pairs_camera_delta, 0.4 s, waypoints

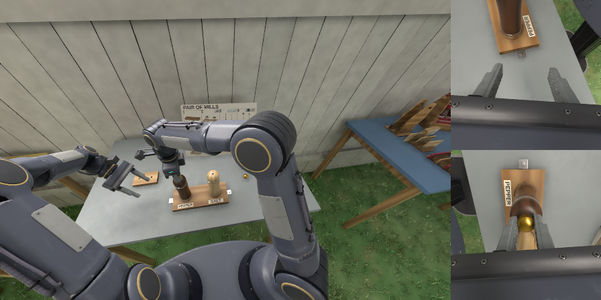R -190 104 598, 0 68 73, -25 -71 66, 23. L -352 155 633, 70 57 43, -17 72 -67, 67. Base. Camera 697, 0 -68 -73

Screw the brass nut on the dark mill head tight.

R: position x=+0 y=+0 z=+0 rotation rx=+0.3 ry=+19.1 rz=+20.6 grip=+11 | L: position x=+0 y=+0 z=+0 rotation rx=+0.1 ry=-0.1 rz=+0.0 | base forward=+0 left=+0 turn_left=+0.0
